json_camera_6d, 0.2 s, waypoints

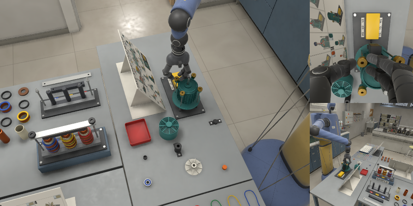R 110 -137 1485, 1 56 83, 98 -18 10, 21, tips 0 -22 176, 15 21 178, -15 21 178. Base. Camera 1357, 0 -56 -83
{"arm": {"position": [0.110, -0.137, 1.485], "rotation": [-0.204, -0.812, 0.546, 0.979, -0.177, 0.103], "gripper": 0.021, "thumb": [0.000, -0.022, 0.176], "index": [0.015, 0.021, 0.178], "middle": [-0.015, 0.021, 0.178]}, "base": [0.000, 0.000, 0.000]}

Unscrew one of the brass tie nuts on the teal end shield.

{"arm": {"position": [0.110, -0.137, 1.485], "rotation": [0.227, -0.810, 0.541, 0.974, 0.180, -0.139], "gripper": 0.021, "thumb": [0.000, -0.023, 0.177], "index": [0.015, 0.021, 0.178], "middle": [-0.015, 0.021, 0.178]}, "base": [0.000, 0.000, 0.000]}
